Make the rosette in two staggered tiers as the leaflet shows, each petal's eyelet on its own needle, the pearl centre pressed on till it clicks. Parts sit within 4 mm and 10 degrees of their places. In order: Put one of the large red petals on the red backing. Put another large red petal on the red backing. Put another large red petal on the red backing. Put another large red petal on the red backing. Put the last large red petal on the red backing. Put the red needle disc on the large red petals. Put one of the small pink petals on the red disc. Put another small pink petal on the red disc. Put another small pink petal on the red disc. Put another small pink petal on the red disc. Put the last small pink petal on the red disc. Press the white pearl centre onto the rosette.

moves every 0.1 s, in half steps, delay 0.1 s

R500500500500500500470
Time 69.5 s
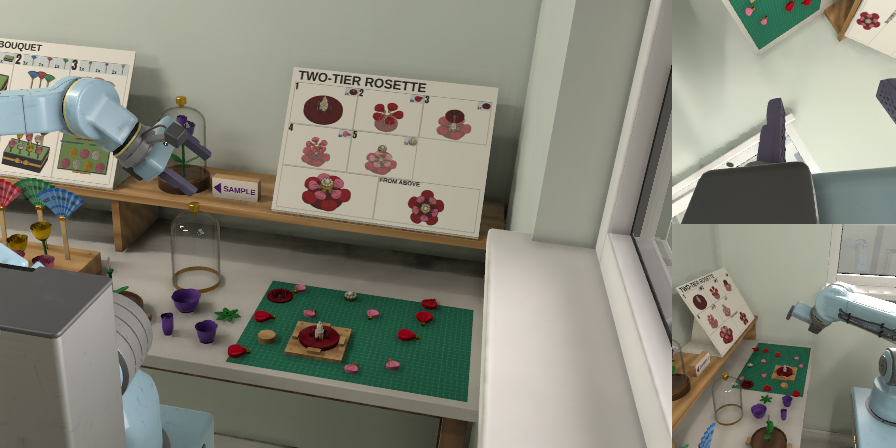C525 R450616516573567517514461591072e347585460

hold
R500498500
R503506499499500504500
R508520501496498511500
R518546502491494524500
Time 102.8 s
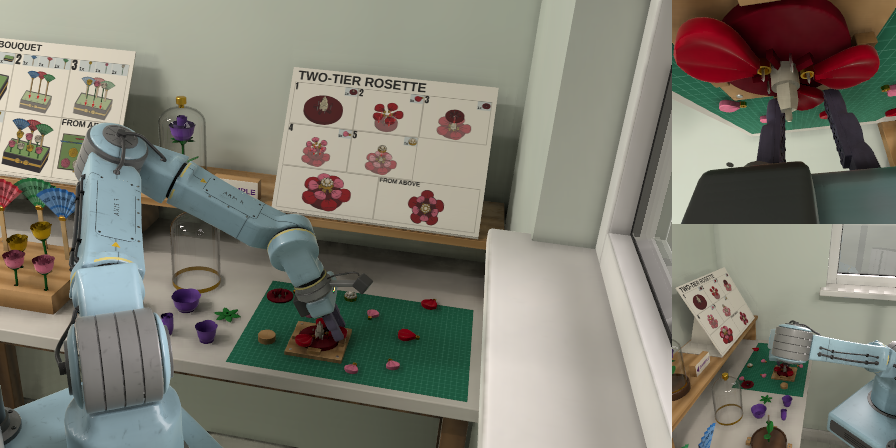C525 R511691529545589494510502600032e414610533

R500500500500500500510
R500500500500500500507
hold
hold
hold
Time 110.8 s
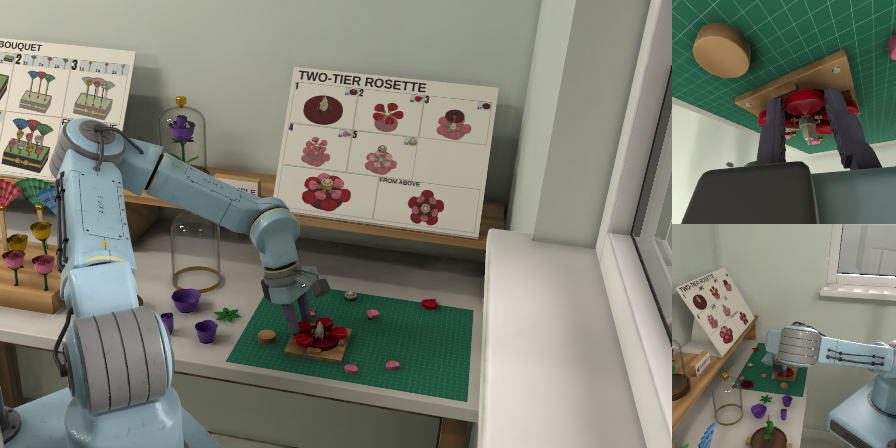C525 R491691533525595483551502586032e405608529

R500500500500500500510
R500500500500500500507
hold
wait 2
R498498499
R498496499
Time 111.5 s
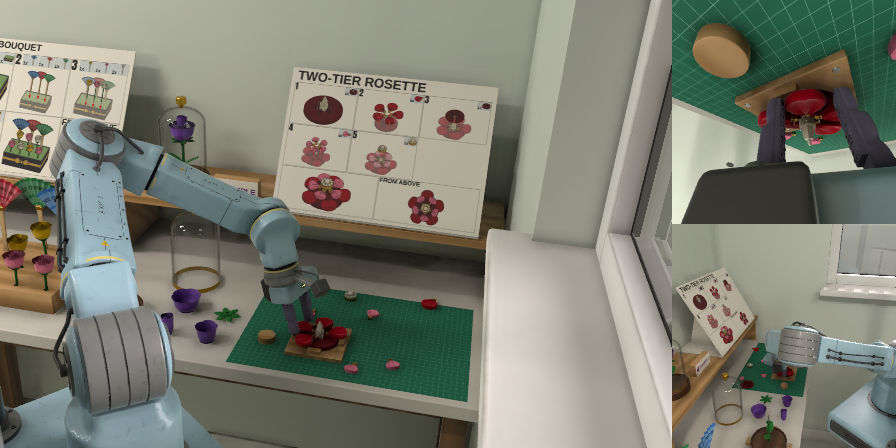C525 R491691533525595483551502586039e405607529

R498492499
R497486501
R501476509503506499500
R511470517507514498503
R530478524516528497500
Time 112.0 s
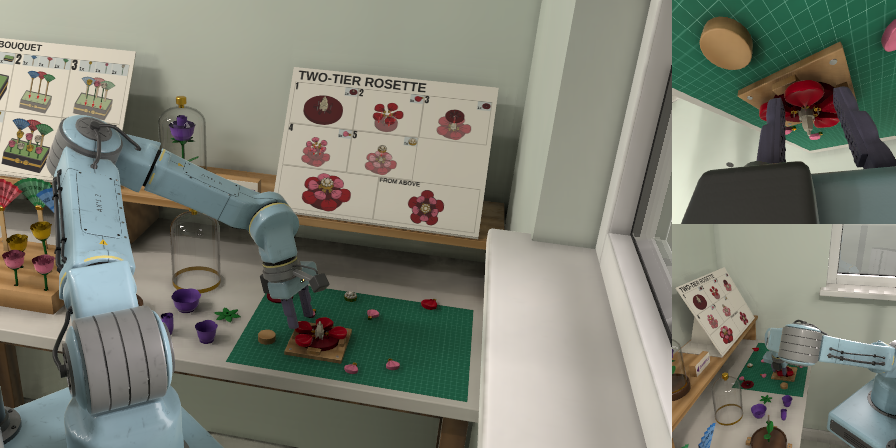C525 R491687535525595484553500585039e405605528

R551488529525542496500
R567496538530552498500
R578502544534558500500
R583504546536562501500
R585502546535562502500
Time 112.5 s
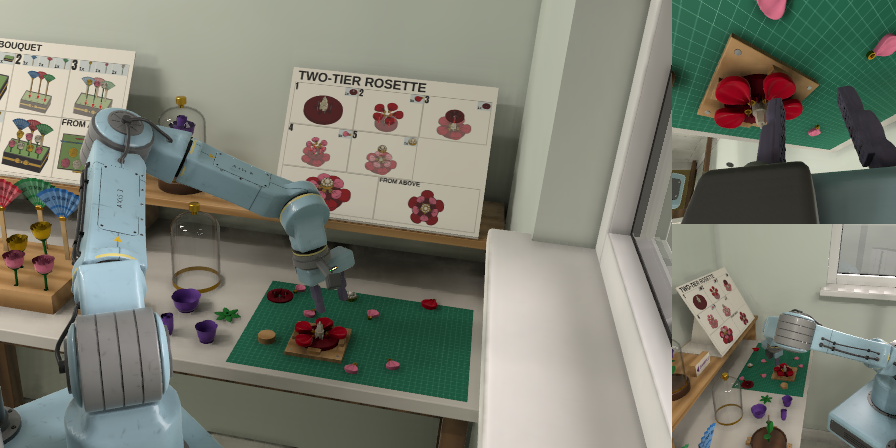C525 R510686546523597500588480544042e424604533

R587498547536562507500
R587498547535562509500
R589496548536562511500
R590498550536560513500
R588496545533558514500
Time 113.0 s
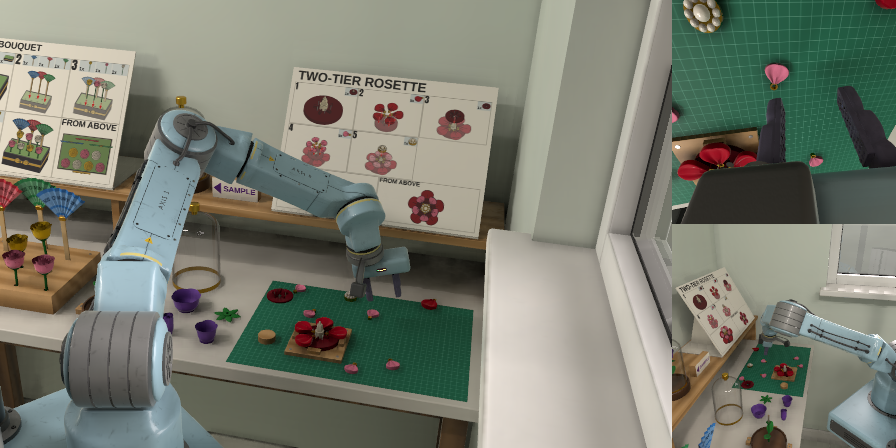C525 R532685558520596518597482486042e450604533

R581498541531554516500
R567506533525542513500
R547516524518528509500
R523518513511516504500
R509512505
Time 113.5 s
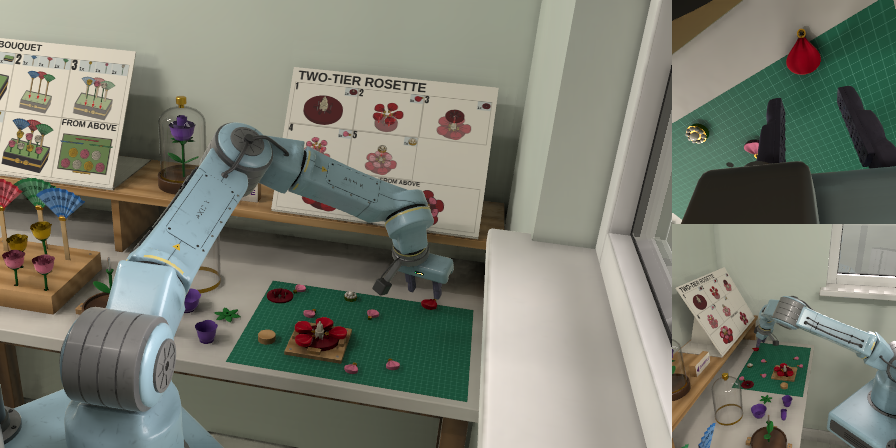C525 R549688566519593531585500447042e466609532

hold
R500502500500500500500
hold
hold
R501502503
R502506505
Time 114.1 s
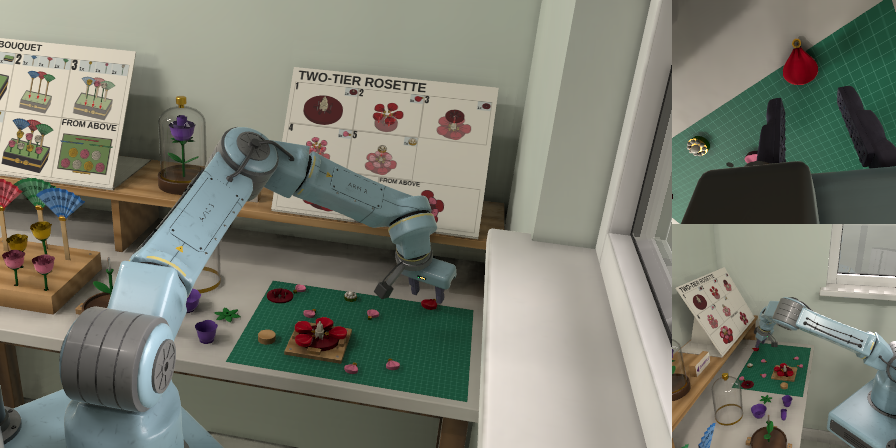C525 R550689567519593532584501446042e467609532

R504512508500502500500
R505516510500504500500
R504518512500504500500
R504518512
R505520508500502500500
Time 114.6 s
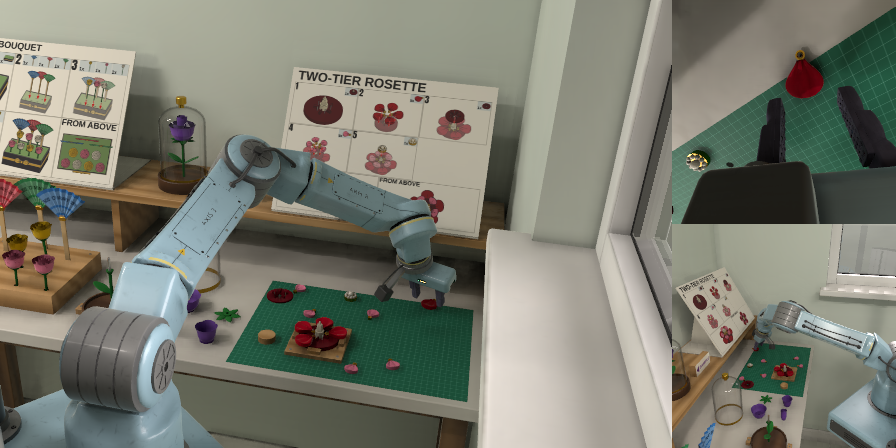C525 R551693570520593531583501444042e468614533

R506520507
R504514506
R501508503
R502504501
R503502499
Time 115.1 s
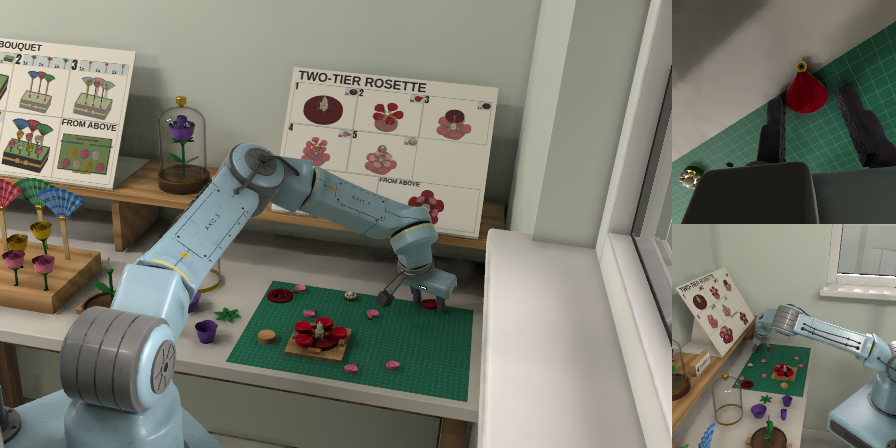C525 R552696571520593531583501444042e469617533

R503500499
hold
R500500500500500500486
hold
hold
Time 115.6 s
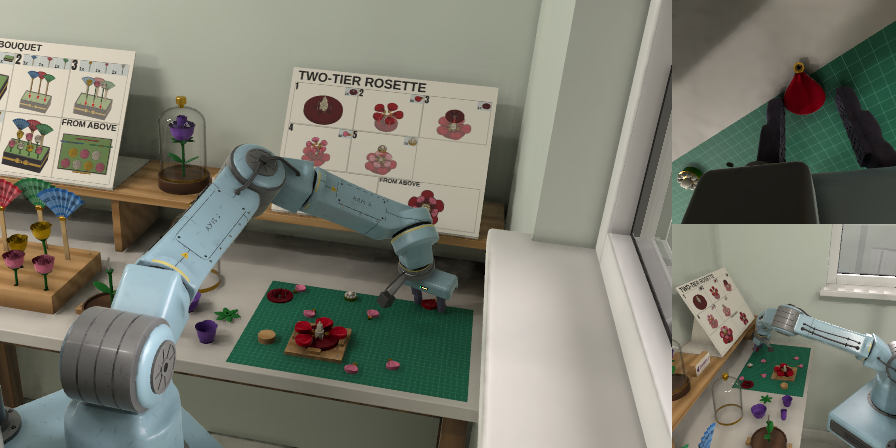C525 R552696570520593531583501444033e470617533

hold
hold
hold
R500500500500500500490
hold
hold
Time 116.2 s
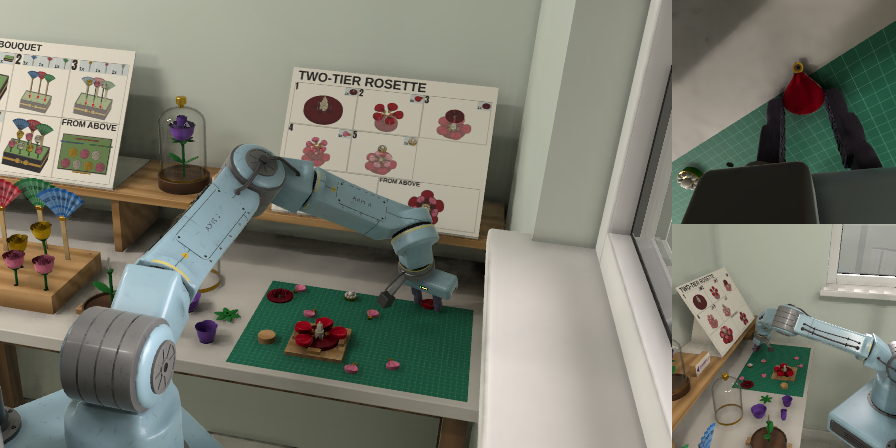C525 R552696570520593531583501444032e470617533

hold
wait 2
R498496495
R497492486
R491484471500498500500
R484478456498494499500e486458493
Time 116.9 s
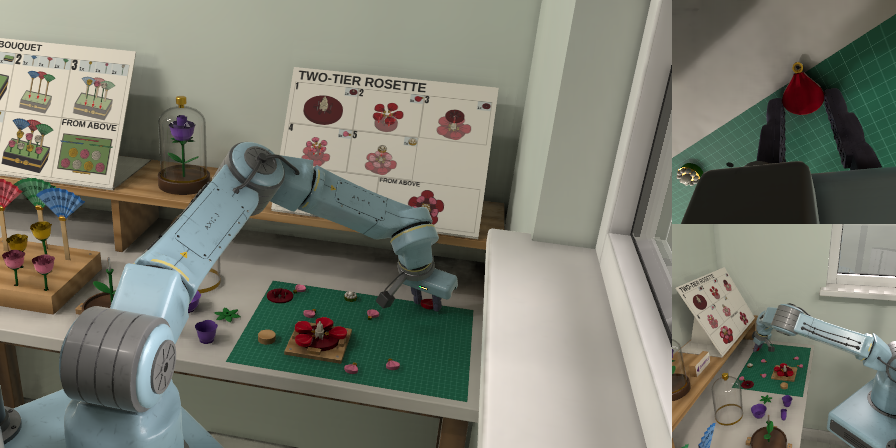C525 R551695567520593531583501444032e468614533

R465472434497484501500
R441472416495472502500
R417474407495456502500
R401482404495442502500
R392488407497436503500
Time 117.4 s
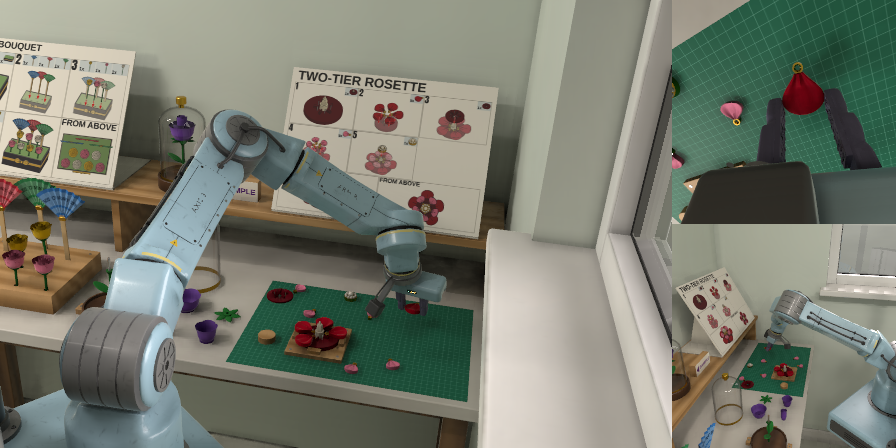C525 R536688548511594533595500468032e459596528

R391494415499434502500
R395496421502434501500
R402498425504436501500
R420502440506448502500
R440508454506462502500
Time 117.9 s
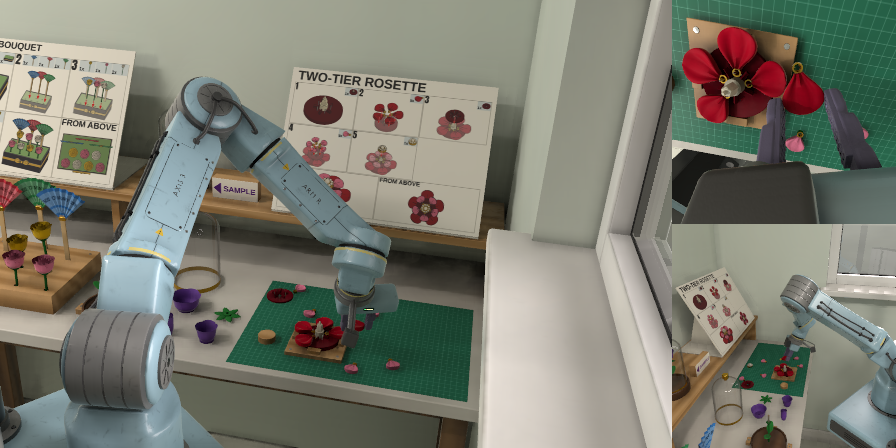C525 R508686526490593535597501526032e452586524

R465510472504476501500
R485510488
R495508496499496502500
hold
hold
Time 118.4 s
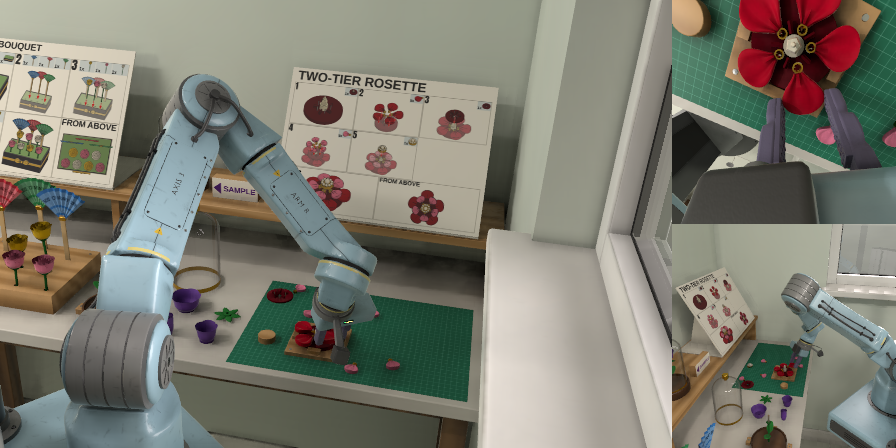C525 R501688521483592535591501541032e452587525

hold
R499500502
hold
R499502502
R499504502
R499508502
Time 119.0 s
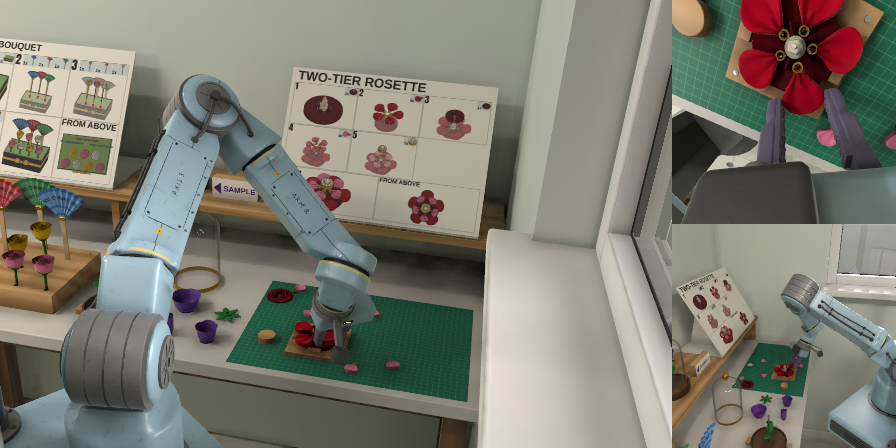C525 R501689521483592535591501541032e452587525

R500512500
R500512500
R500510500
R500508500
R500506500
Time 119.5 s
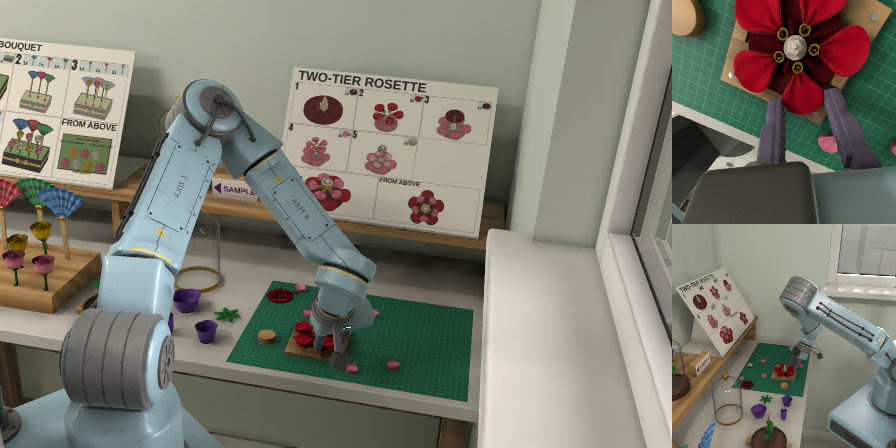C525 R501691521483592535591501541032e453589526

hold
hold
R500500500500500500510
R500500500500500500507
hold
hold
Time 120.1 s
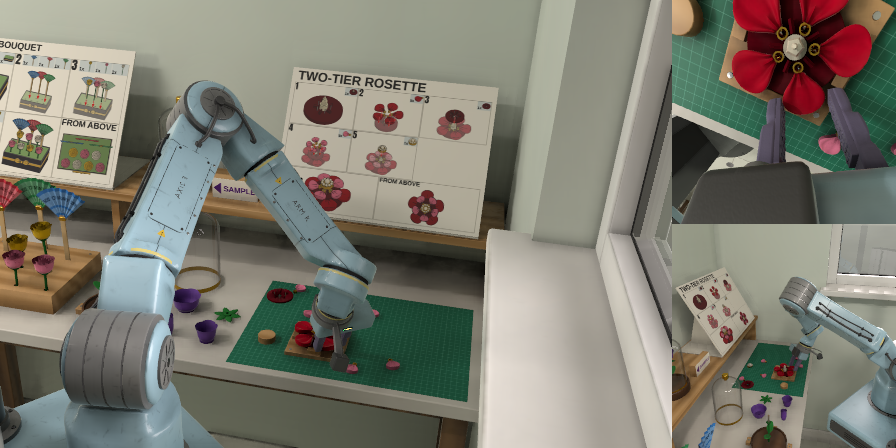C525 R501691521483592535591501541039e453589526

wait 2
R498496499
R499492497
R501488498
R497482503498504499500
R490476515498506499524
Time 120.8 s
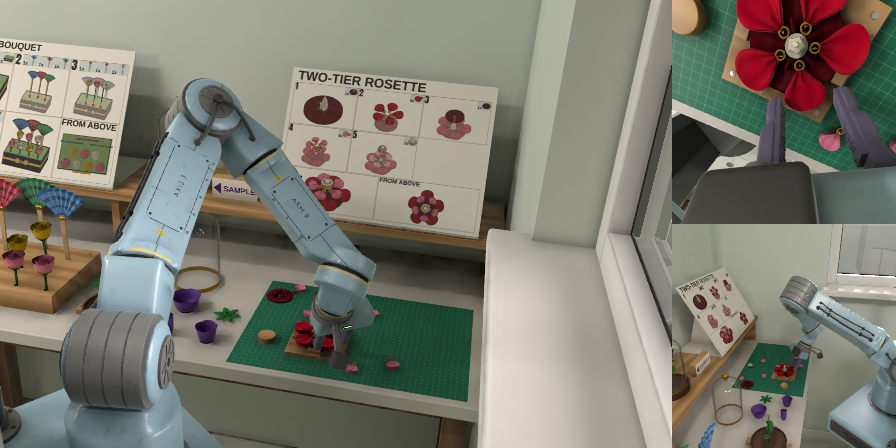C525 R501690521483592535592501540039e452587525

R475480540497510501500
R461490565497516501500
R447496585496520499500
R441498597496522499500
R438500603496524500500
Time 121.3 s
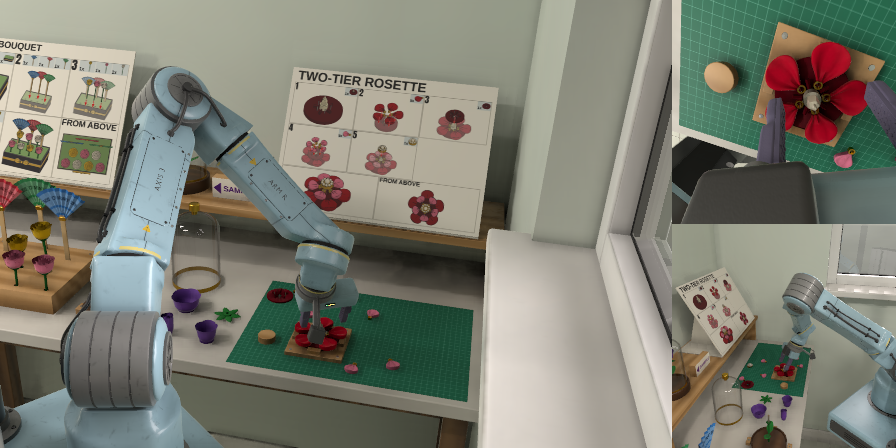C525 R490686540490594534597502525063e434584524

R438500603497524501500
R440500599498524499500
R447500591498522499500
R456504573498516499500
R471508551500512500500
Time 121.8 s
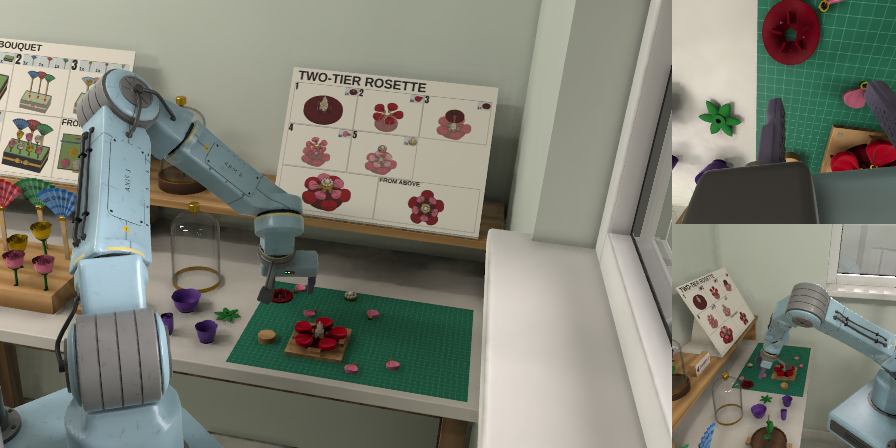C525 R475687565497594533600502504063e418587523

R483510528500508500500
R493510512
R499506504
hold
hold
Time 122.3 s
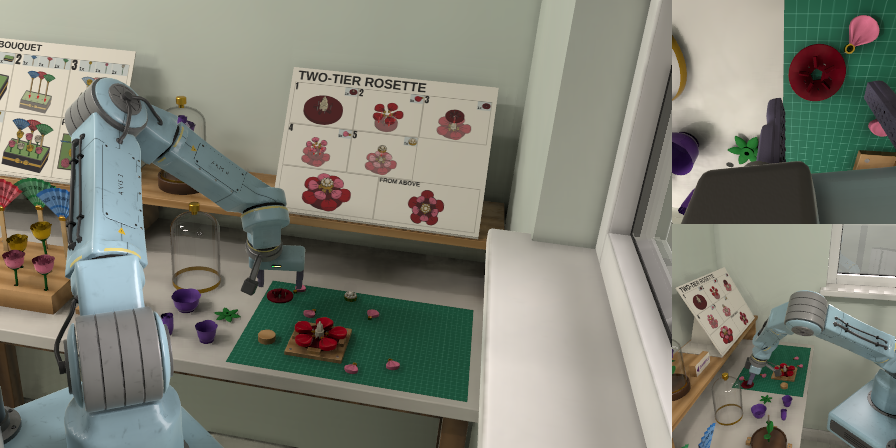C525 R473689569498595533600502501063e416590524

R502502501
R500506504501502498500
R501512509
R500514511501504498500
R502518511
R500518511500502500500
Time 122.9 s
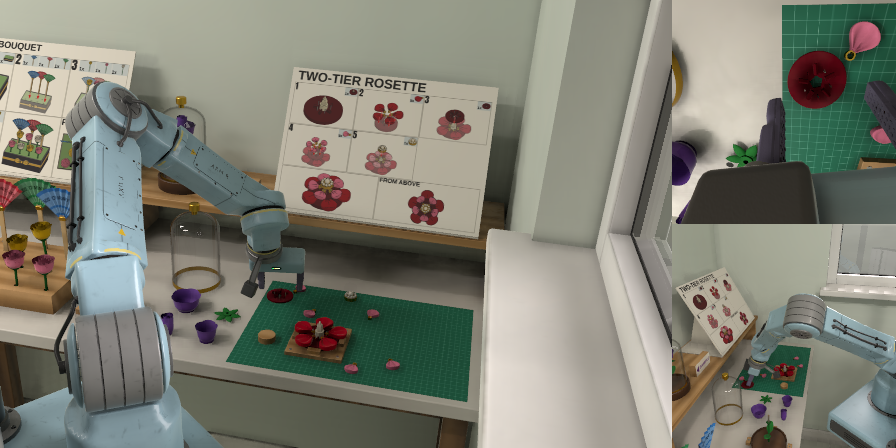C525 R473691571500594533600500499063e415593526

R501520509498502499500
R501518509
R500512506
R501508503
hold
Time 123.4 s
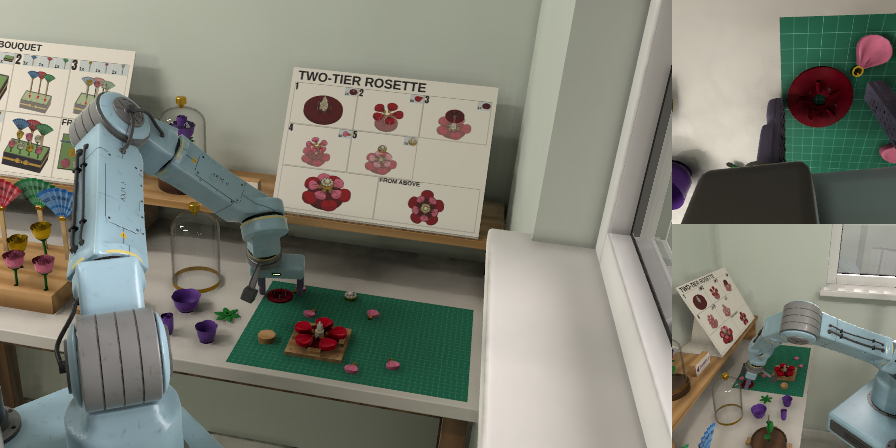C525 R474696573501595532600500498063e416596528

R502500501
R503500499502500501486
R502500501
R500500500500500500500
hold
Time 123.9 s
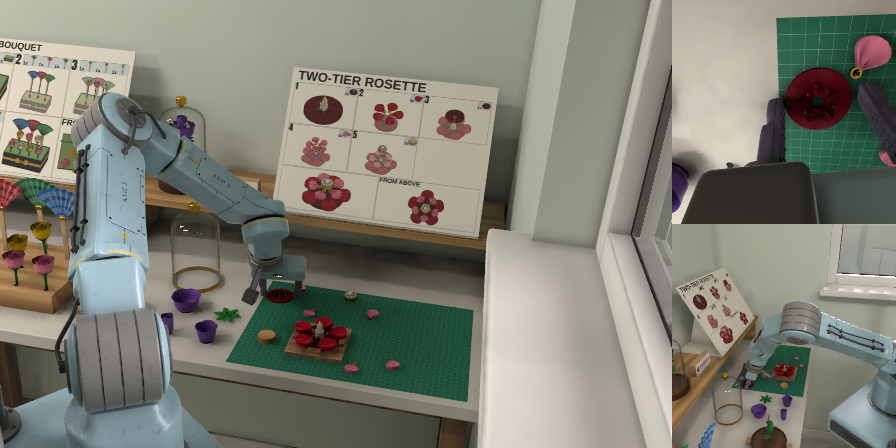C525 R474696573500594533600500498053e416596528

R500500500500500500492
hold
hold
R500500500500500500504
hold
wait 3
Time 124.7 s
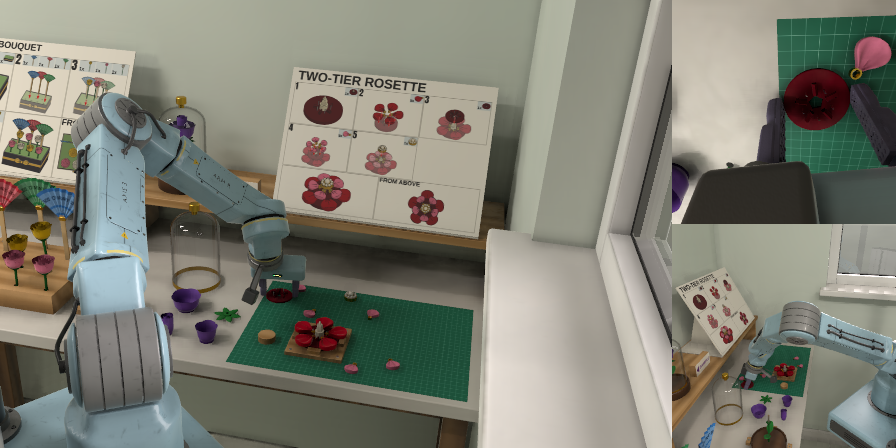C525 R474696573500594533600500498052e416596528

hold
hold
hold
R501494498
R501486492
R504474482500502500500
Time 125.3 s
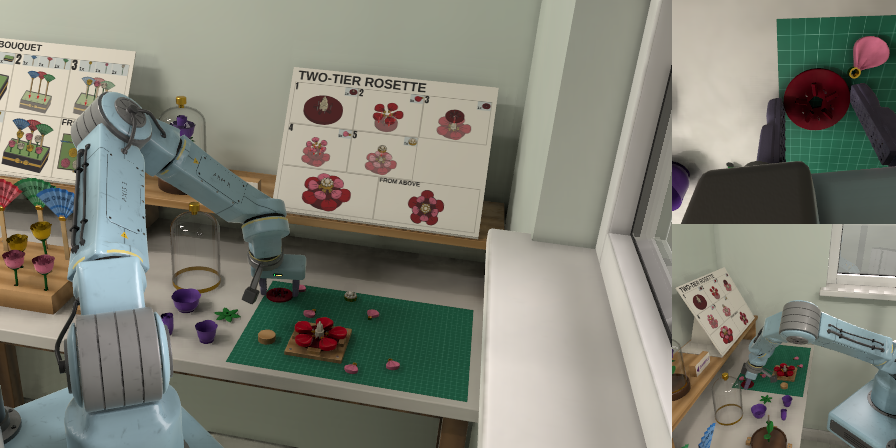C525 R474694572500594533600500498052e416595527

R511464470
R522460451498506499500
R536464432498510499500
R548472417500512500500
R556478408499514502500
